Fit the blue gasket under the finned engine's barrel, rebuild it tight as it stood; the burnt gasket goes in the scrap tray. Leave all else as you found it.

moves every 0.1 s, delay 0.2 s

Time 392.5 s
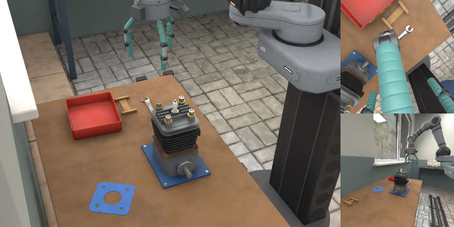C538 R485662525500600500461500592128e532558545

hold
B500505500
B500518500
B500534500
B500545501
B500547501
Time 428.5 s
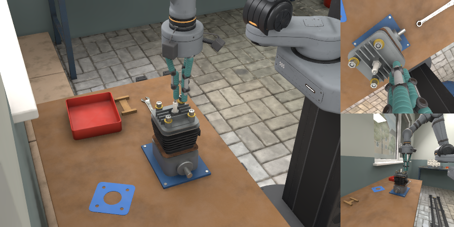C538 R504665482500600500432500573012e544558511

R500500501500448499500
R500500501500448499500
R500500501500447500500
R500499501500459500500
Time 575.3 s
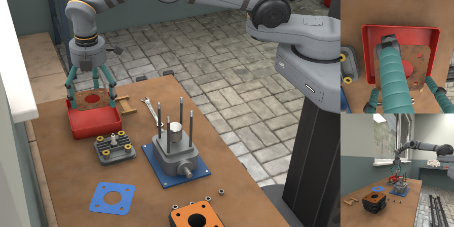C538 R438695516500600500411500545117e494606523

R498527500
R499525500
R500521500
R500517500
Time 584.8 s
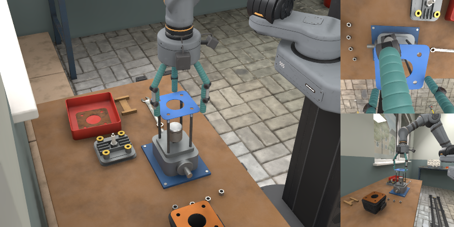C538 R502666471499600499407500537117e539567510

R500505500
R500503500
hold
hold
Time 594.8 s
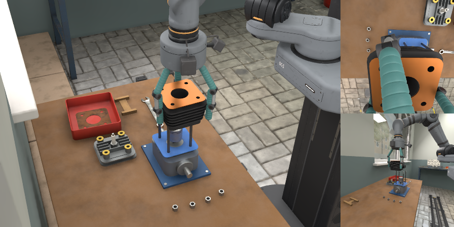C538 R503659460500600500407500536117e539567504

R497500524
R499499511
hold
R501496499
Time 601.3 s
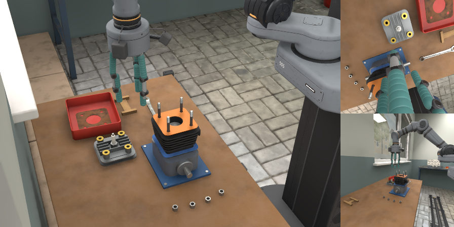C538 R470665478501600499433501574050e518578507

R480536505500514502500
R481536504500514502500
R482535504500514501500
R486529503500510501500
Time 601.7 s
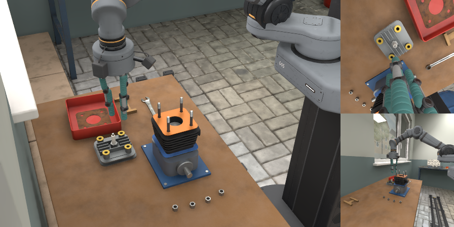C538 R461681480501600500451500587030e510587506

R490521502500506501500
R496511500500503501500
hold
hold
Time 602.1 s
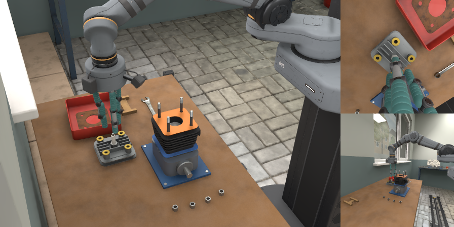C538 R456690481501600500461500592030e505594505

hold
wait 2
R499501499
hold
hold
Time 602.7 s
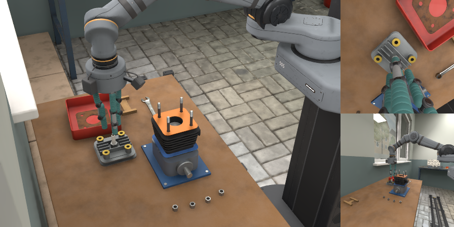C538 R456690481500600500460500592030e505594505

hold
R500507500
R500515500
R500518500
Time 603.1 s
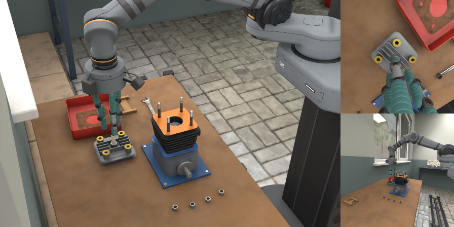C538 R456691480500600500460500592030e505595504

R500518500e498512501
R500517500
R500514500
R500508500
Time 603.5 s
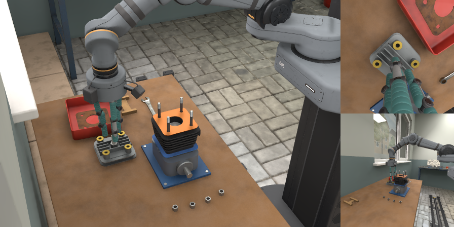C538 R456699480500600500460500592030e504600504

R500503500
hold
R500499500500501500470
hold
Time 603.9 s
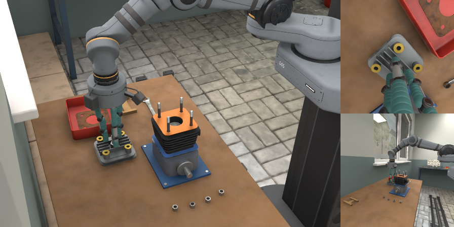C538 R456702480500600500460500592030e503601504

R500500500500500500500
hold
hold
hold
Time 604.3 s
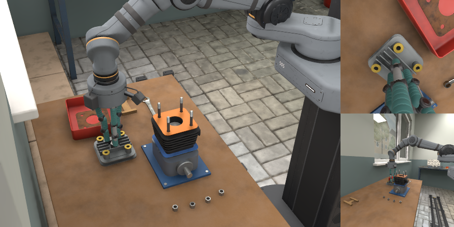C538 R456702480500600500461500592014e503601504

hold
hold
hold
hold
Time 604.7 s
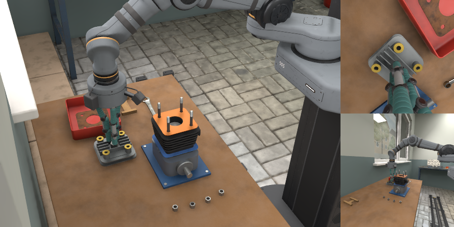C538 R456702480500600500461500592010e503601504

R500496500
R500491500
R500488500
R501486500
R500477500
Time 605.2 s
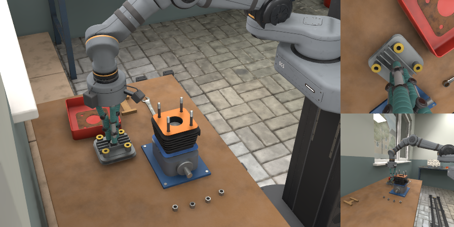C538 R456699480500600500461500592010e504600504

R500469499
R504462499
R508457498
R511455497
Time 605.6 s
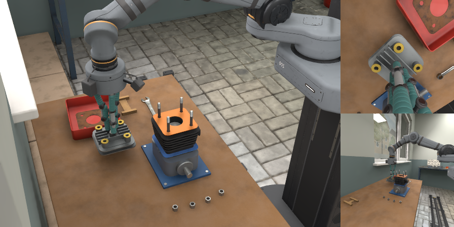C538 R457687480500600500461500592010e506593505

R513456497
R514457497
R515457497
R516457497
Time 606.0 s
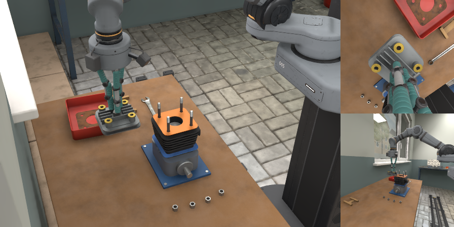C538 R462668479500600500461500592010e513581506

R518459496
R526467494e522483504
R535478492
R542488491
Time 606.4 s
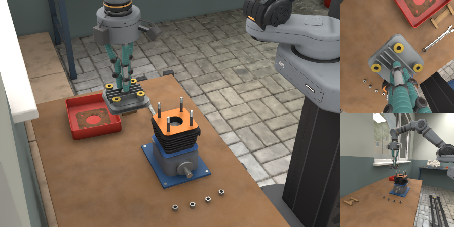C538 R471652477500600500461500592010e522573507

R544495491
R544499491
R542499491
R534502493
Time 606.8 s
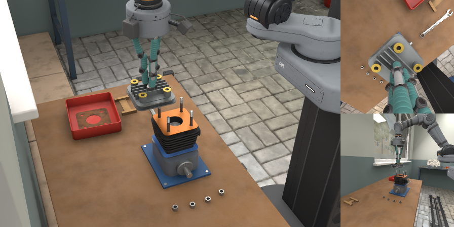C538 R489649474499600500461500592010e535565510

R522505496
R510504498
R503501499
hold
